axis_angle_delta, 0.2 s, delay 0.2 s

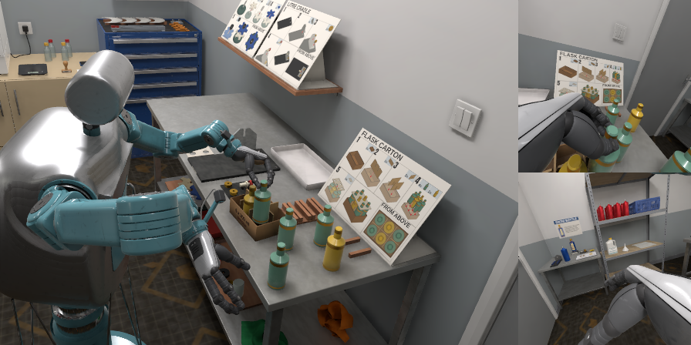R 456 -308 221, 77 -15 -61, -19 -98 0, 96, tips 15 -12 123, 21 106 124, 4 106 125. L 547 158 187, 27 -76 -59, -94 -34 2, 16, tips 15 -28 125, 22 -58 126, 5 -59 125. Base. Camera 387 -973 872, 11 86 -49, 99 -8 8

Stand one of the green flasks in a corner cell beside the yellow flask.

right position: 0.0 0.0 0.0
left position: -0.2 -0.2 -4.5; rotation: -0.54 0.67 0.51 0.1; gripper: 0.1; thumb: 0.4 -1.9 -0.5; index: -0.1 1.3 -0.5; middle: 0.0 0.4 -0.1
